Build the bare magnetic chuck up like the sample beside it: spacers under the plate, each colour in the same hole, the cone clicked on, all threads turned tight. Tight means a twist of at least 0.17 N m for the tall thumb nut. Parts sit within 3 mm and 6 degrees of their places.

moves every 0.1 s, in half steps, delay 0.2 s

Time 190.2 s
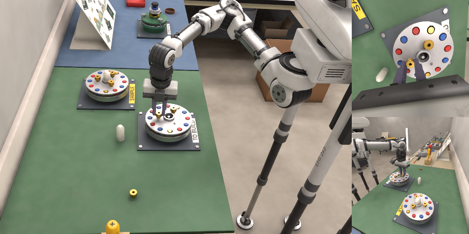C540 R499692483501600501599499489021e554626553

R500500500
hold
R500500500500492500500
R500500500500454500500e498512503
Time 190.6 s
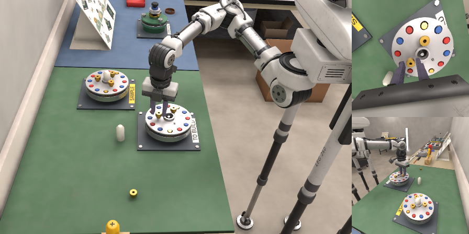C540 R499692483501600501597499478029e554625553

R500500500500414500500
R502500501500392500500e492536509
R500502500499388497500
R500500500501388498500e491532506
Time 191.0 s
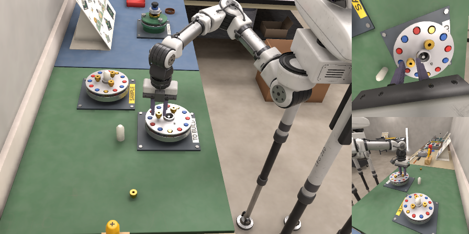C540 R499692483501600501600499509029e554628554

R500500500500388500500
R500500500500386500500e495528507
R500502500500386500500
R500500500501388498500e492526502
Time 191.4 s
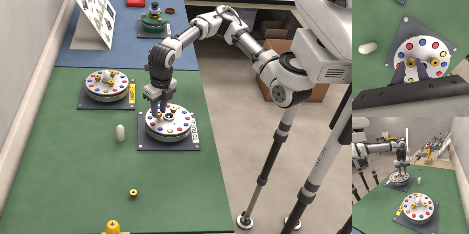C540 R499692483501600501562499578029e552635555

R500500500501388498500
R500500500500386500500e494526501
R500502500498386499500
R500500500500388500500e496524502
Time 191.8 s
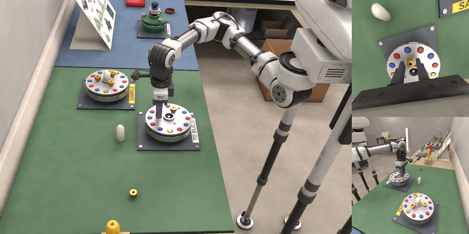C540 R499692483501600501485499599029e551642556

R500500500500388500500
R501500498501386498500e492518497
R500500500501386498500e495506497
R500500500500388500500e503484499
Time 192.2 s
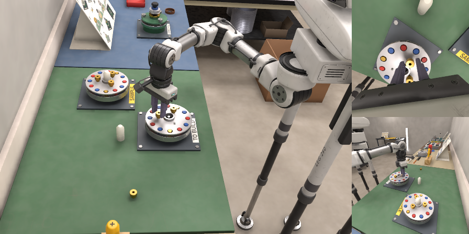C540 R499692483501600500418500557029e550647556

R500500500500388500500e505490503
R500500500500388500500
R500500500498386499500e496522499
R500500500498386499500e505492503
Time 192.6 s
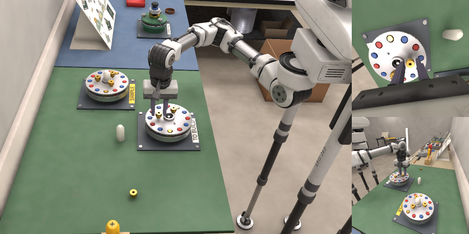C540 R499692483501600501402501479029e549647556

R500500500500388500500e504480501
R500500500500388500500
R500500500500386500500e496520499
R500500500500386500500e502496501
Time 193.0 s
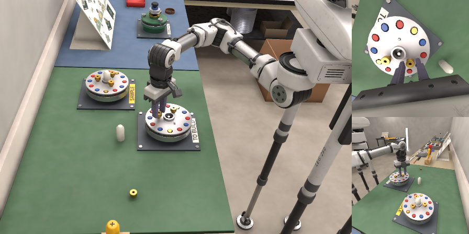C540 R499692483501600501448501414029e549647556

R500500500500388500500e504480501
R500500500498388499500
R500500500498394499500e499514502
R500500500500432500500
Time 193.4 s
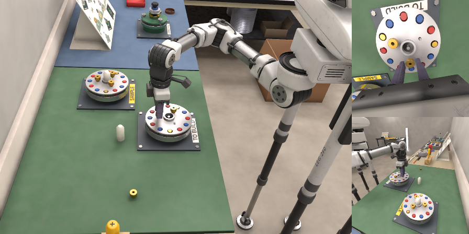C540 R499692483501600501527501404029e549647556

R500500500500474500500
hold
R500500500500500500471
R500500500
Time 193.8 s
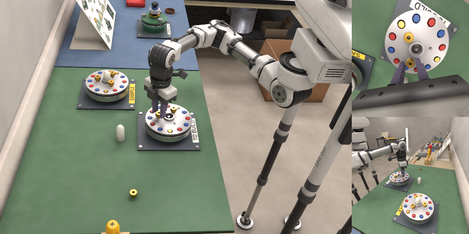C540 R499692483501600501571500429029e549649556

hold
hold
hold
hold
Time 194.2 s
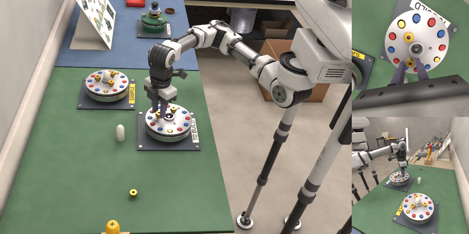C540 R499692483501600501571500429022e549649556

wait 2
R500500500500546500500
R500500500500592500500e504482501
R500500500500612500500
R500500500502612501500e506472499
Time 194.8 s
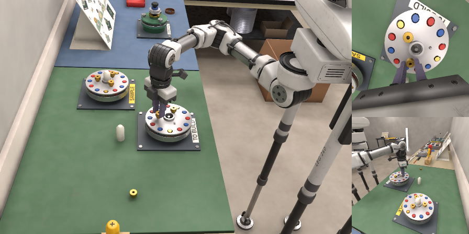C540 R499692483501600501562500422022e549649556

R500500500502612501500
R500500500502612501500e506472499
R500500500500614500500e505470496
R500500500500614500500
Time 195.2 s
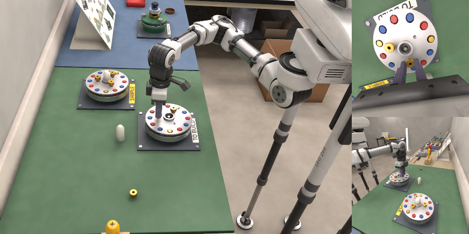C540 R499692483501600501486501401022e550644556

R500500500500614500500e507472497
R500500500502612501500
R500500500502612501500e507464493
R498500499500612500500
